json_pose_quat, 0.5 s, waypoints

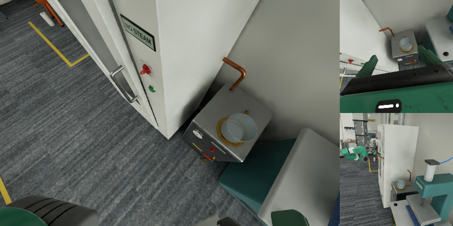R 314 -81 1416, 69 43 -58, 47 -88 -9, 110. Base. Camera 220 52 1531, 13 34 -93, 94 -35 0
{"arm": {"position": [0.314, -0.081, 1.416], "rotation": [0.151, -0.868, -0.196, -0.430], "gripper": 0.110}, "base": [0.000, 0.000, 0.000]}

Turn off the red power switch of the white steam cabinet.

{"arm": {"position": [0.314, -0.080, 1.416], "rotation": [0.152, -0.869, -0.195, -0.430]}, "base": [-0.038, 0.075, -0.060]}
